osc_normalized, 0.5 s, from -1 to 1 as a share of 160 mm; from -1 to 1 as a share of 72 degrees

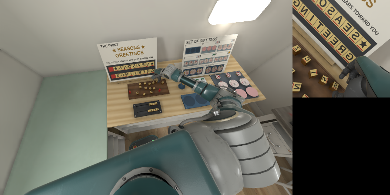R 543 -278 852, -1 1 -100, 100 4 -1, 18, tips 15 24 124, 15 70 125, 6 44 74, -10 41 66, -21 39 60. Base. Head -20 64. Camera 111 -26 1521, 41 -15 -90, -34 -94 0

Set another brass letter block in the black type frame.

[-0.004, 0.005, -0.059, -0.001, -0.006, 0.021, 0.78, 0.004, 0.032, 0.000, 0.002, -0.028, 0.001, 0.000, 0.000, 0.000, 0.000, 0.000, 0.000, 0.000, 0.000, 0.000, 0.000, 0.000, 0.000, 0.000, 0.000]
